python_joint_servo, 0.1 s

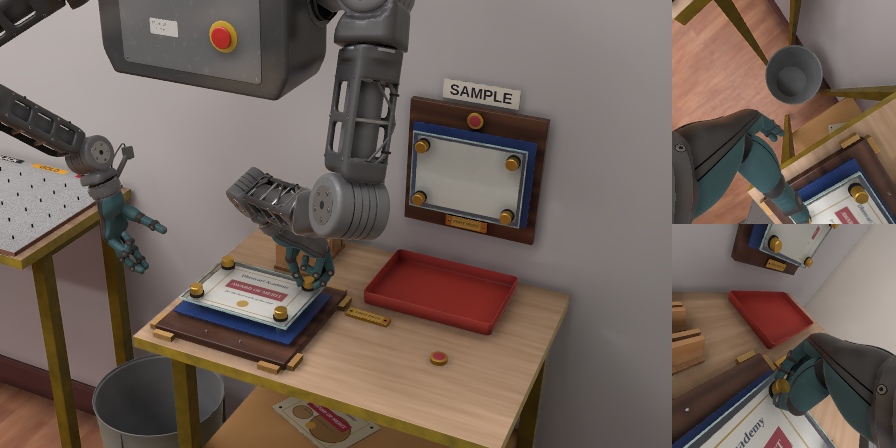R joints -27 8 -52 98 -47 -97 125, 148 -85 73, -1 0 -100, 38 -93 0, 15, tips 14 31 124, 24 61 125, 6 61 125, -10 43 55. L joints -58 44 -7 115 50 -42 97, 89 241 94, 0 -87 -50, 0 -50 87, 96, tips 15 12 123, 24 -106 124, 6 -106 125, -10 -41 66. Torso joints 611. Base. Camera -1231 -764 1025, 80 36 -47, 42 -91 1
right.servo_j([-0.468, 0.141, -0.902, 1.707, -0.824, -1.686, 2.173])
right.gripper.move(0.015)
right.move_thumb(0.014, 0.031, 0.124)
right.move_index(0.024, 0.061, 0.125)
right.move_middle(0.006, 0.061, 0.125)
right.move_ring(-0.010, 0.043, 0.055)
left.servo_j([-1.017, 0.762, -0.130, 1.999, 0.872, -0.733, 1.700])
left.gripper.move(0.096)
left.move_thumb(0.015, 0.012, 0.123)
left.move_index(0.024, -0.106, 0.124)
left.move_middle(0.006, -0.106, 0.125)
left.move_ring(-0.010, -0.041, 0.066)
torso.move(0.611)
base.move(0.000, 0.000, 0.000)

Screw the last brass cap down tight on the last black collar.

right.servo_j([-0.482, 0.056, -0.825, 1.675, -0.812, -1.740, 2.276])
right.gripper.move(0.001)
right.move_thumb(0.020, 0.063, 0.110)
right.move_index(0.020, 0.043, 0.118)
right.move_middle(0.005, 0.048, 0.119)
right.move_ring(-0.010, 0.042, 0.056)
left.move_index(0.024, -0.106, 0.125)
left.move_ring(-0.010, -0.040, 0.065)
